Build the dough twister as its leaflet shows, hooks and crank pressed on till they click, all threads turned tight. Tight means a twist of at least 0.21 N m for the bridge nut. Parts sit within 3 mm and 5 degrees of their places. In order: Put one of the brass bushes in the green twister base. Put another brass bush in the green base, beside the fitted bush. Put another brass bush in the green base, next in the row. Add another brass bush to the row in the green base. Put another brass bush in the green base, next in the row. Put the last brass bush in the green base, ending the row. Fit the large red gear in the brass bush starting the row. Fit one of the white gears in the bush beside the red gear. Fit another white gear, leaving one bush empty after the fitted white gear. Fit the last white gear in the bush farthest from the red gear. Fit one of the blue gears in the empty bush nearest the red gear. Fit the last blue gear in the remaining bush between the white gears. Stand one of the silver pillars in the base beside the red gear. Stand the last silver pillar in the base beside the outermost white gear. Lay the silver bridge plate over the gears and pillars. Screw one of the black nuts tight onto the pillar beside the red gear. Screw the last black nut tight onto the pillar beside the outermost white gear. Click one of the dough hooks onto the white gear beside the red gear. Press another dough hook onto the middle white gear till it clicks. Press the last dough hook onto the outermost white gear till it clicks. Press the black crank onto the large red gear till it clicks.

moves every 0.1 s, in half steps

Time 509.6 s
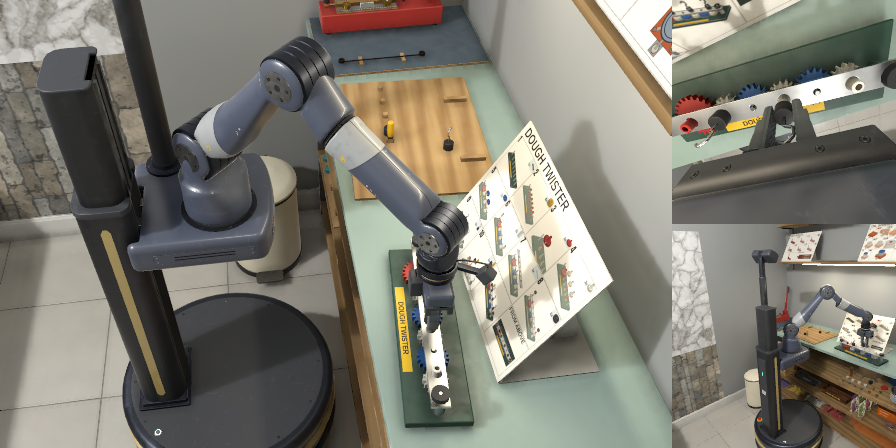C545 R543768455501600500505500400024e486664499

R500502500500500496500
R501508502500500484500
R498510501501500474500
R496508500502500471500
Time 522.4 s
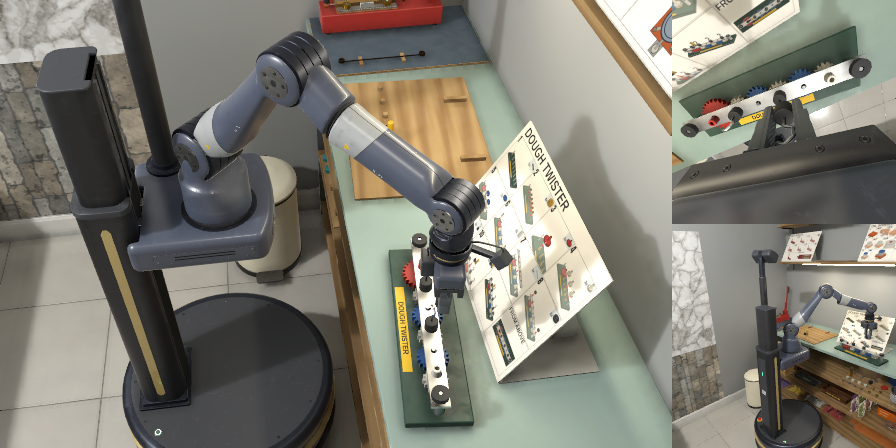C545 R546753448500600500495500400024e484662500

R484514396498486501500
R487542413498490501500
R490566434499492498500
R495566464
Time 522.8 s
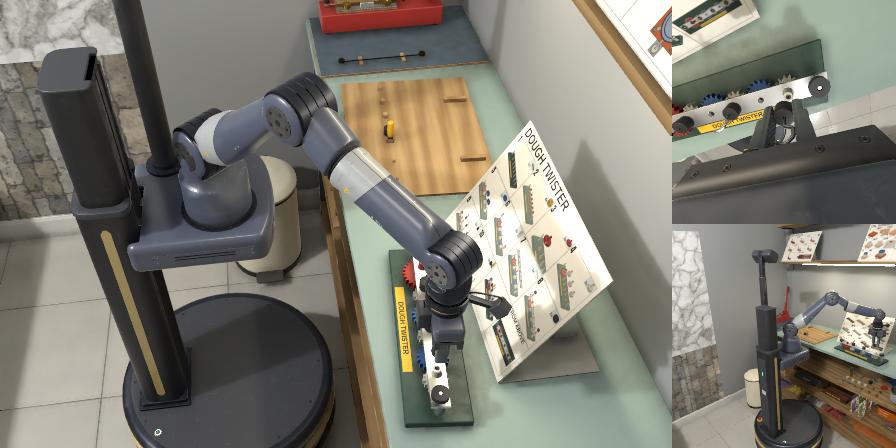C545 R544763431500600500503500400024e487672488

R496552486
R499526498
R499508503498500501500
hold
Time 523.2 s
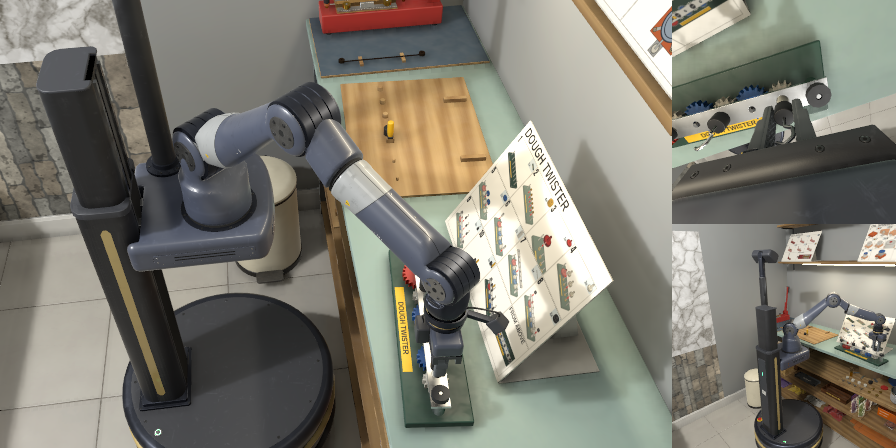C545 R544769430500600499503499400024e488676486

hold
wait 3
R498498504
hold
R499498503
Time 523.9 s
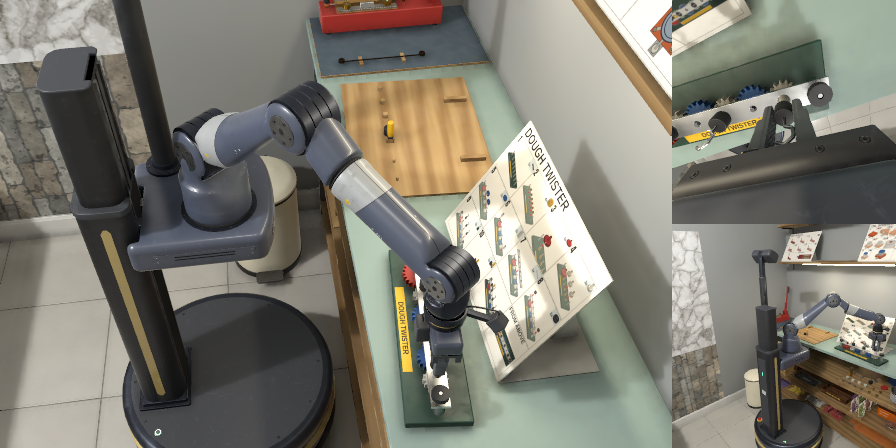C545 R544769431500600499503499400024e488675486

hold
hold
R498502501500498493500
R497508499502498483500
R497510499501500474500
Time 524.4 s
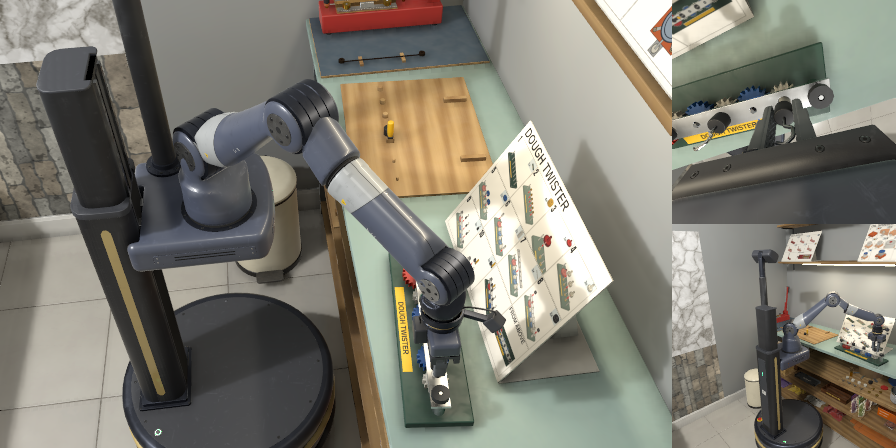C545 R544769431503600499503499400024e487674486

R497508502502500471500
R497504502500500477500
R498504501
hold
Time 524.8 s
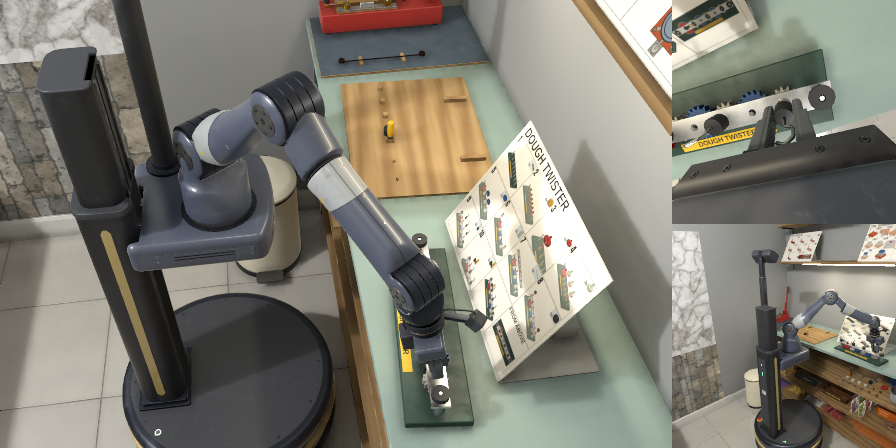C545 R543771431521598500503499400024e482670486

R501502502
R504502502
R504502502
R504502502501500506500
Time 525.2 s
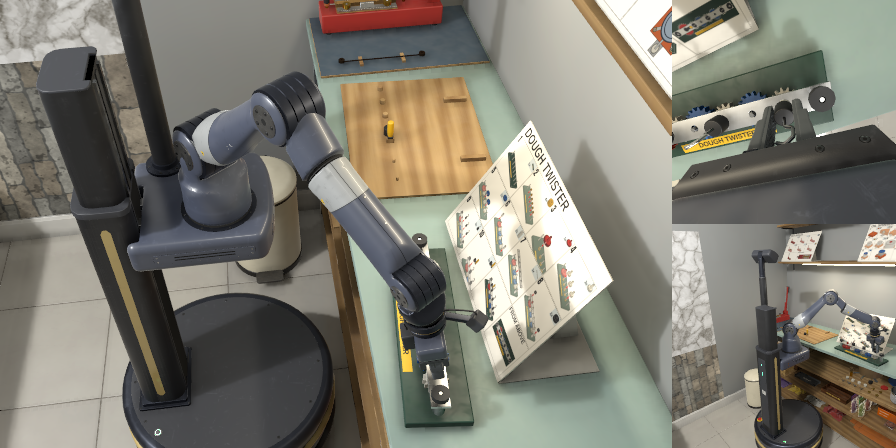C545 R544771431521598500503499400024e482671486

R503502501500500516500
R501502502499500526500
R500498500498500529500
R498500501499500522500
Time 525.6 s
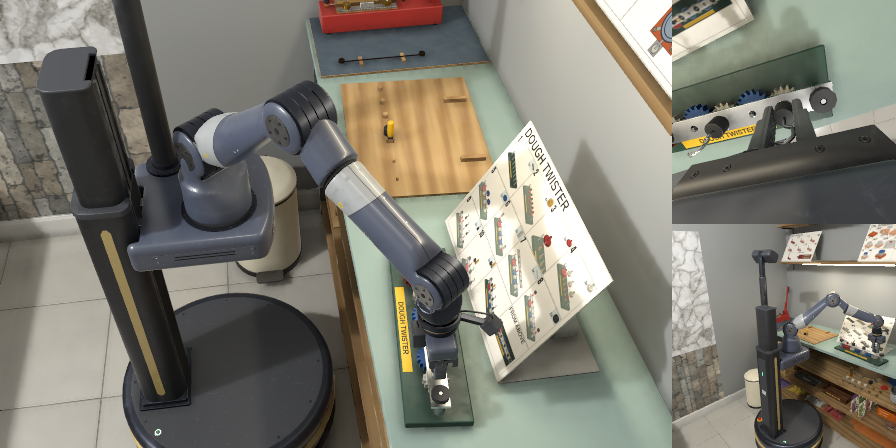C545 R544771431504600500503500400024e488676485

R498502501
R498502501
R498502501500500500500
hold
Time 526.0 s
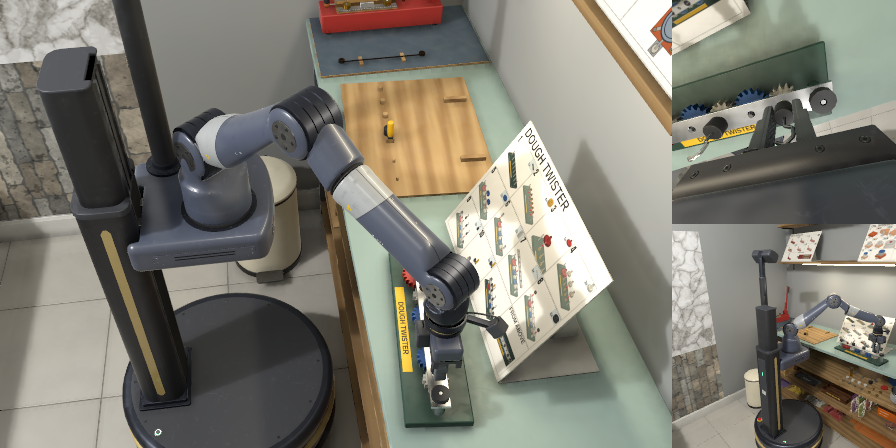C545 R544772431500600500503500400024e489677485

hold
hold
R498504501
R498510501
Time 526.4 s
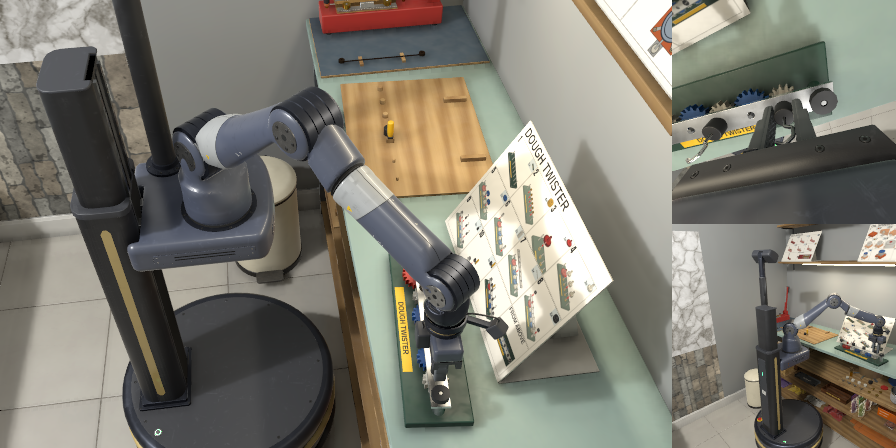C545 R544773431500600500503500400024e489678485

R498512501
R498510501
R498516501
R498520501
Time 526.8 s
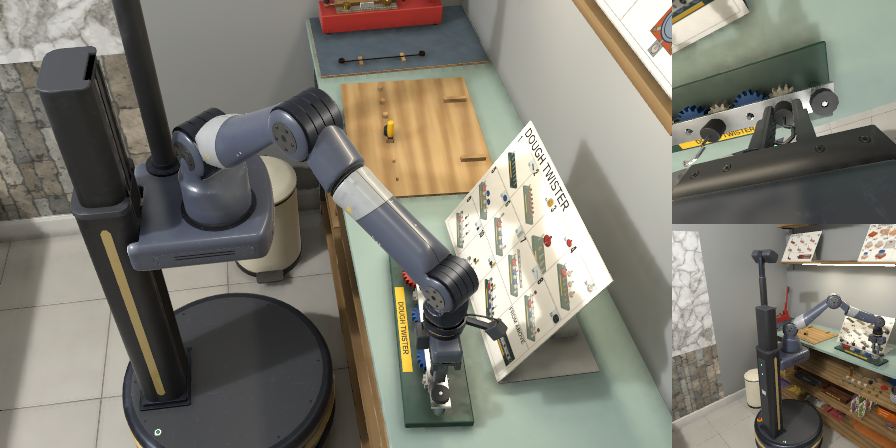C545 R544774431500600499503499400024e489678485

hold
hold
R498510501
R498504501
R498502501
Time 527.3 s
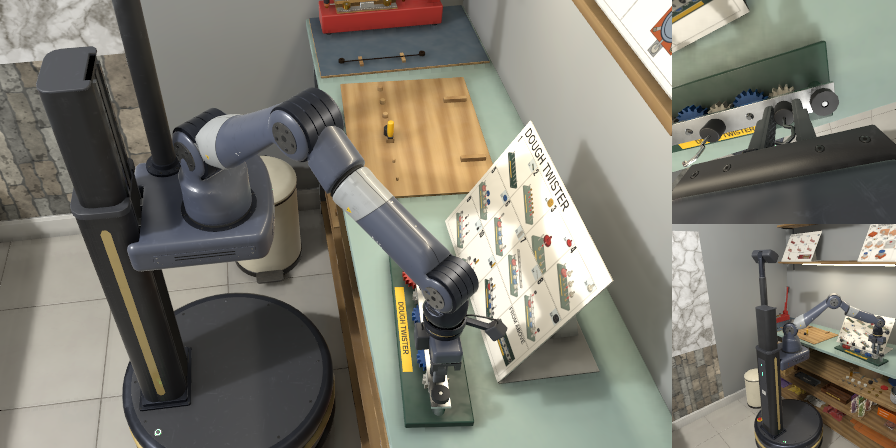C545 R544774431500600500503500400024e489678485

hold
hold
R498498501
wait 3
R498498501500500500511
hold
hold
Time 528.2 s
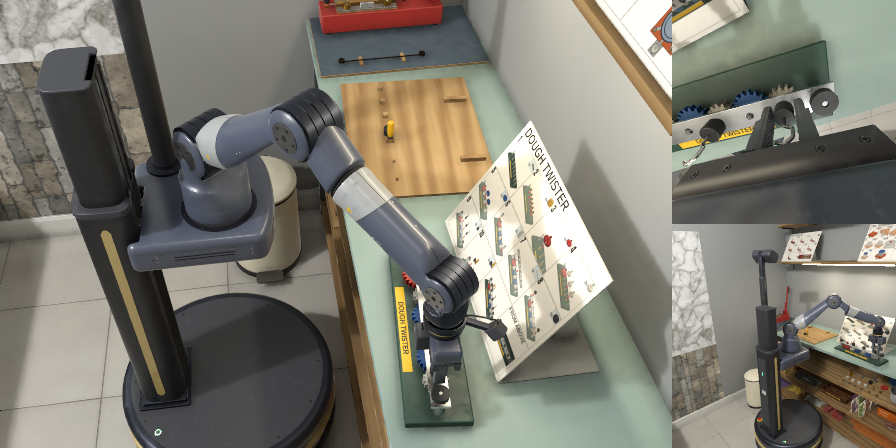C545 R544774431500600500503500400032e489678485

hold
R500490500
R499470503
R499444503
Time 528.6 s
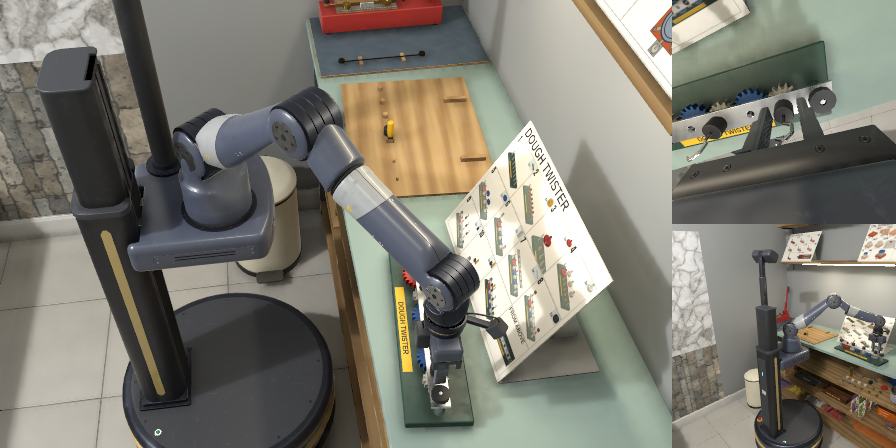C545 R544771431500600500503500400035e489677485

R499416503
R498400508500498500503
R496398525500494500500
R494420550500488500500
